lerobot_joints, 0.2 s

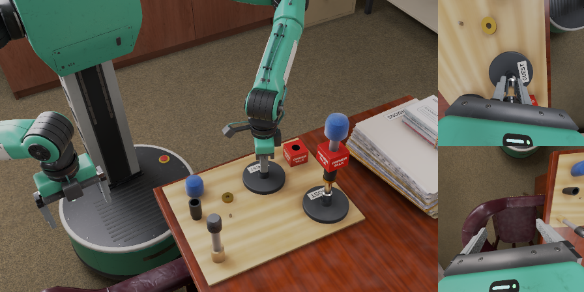R joints 83 39 -73 89 -96 102 -131, 651 -225 247, 0 0 -100, 0 100 0, 110. L joints 85 45 -104 93 85 -73 110, 614 263 69, 0 1 -100, -87 49 0, 24. Torso joints 617. Camera 1372 -249 1036, -64 32 -70, 50 86 -6
{"right_j1.pos": 82.7, "right_j2.pos": 38.7, "right_j3.pos": -73.0, "right_j4.pos": 89.1, "right_j5.pos": -96.2, "right_j6.pos": 101.8, "right_j7.pos": -131.1, "right_grip.pos": 100, "left_j1.pos": 85.3, "left_j2.pos": 44.8, "left_j3.pos": -103.8, "left_j4.pos": 93.4, "left_j5.pos": 85.1, "left_j6.pos": -73.3, "left_j7.pos": 110.3, "left_grip.pos": 22, "t1.pos": 616.8}

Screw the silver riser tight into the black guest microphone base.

{"right_j1.pos": 82.6, "right_j2.pos": 38.7, "right_j3.pos": -73.1, "right_j4.pos": 89.0, "right_j5.pos": -96.3, "right_j6.pos": 101.7, "right_j7.pos": -131.2, "right_grip.pos": 100, "left_j1.pos": 85.3, "left_j2.pos": 44.7, "left_j3.pos": -104.1, "left_j4.pos": 93.1, "left_j5.pos": 85.1, "left_j6.pos": -72.9, "left_j7.pos": 82.7, "left_grip.pos": 11, "t1.pos": 617.8}
